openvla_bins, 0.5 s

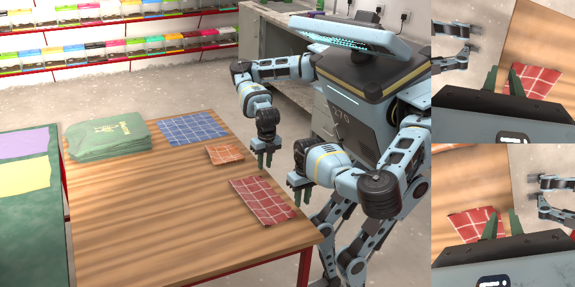R 189 84 1562, 0 87 50, 92 -20 35, 24. L 293 197 1365, 2 86 51, -92 22 -34, 25. Base. Camera 1693, -2 -86 -50

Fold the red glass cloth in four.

131 116 109 128 165 149 66 116 119 112 129 164 149 65 128 128 128
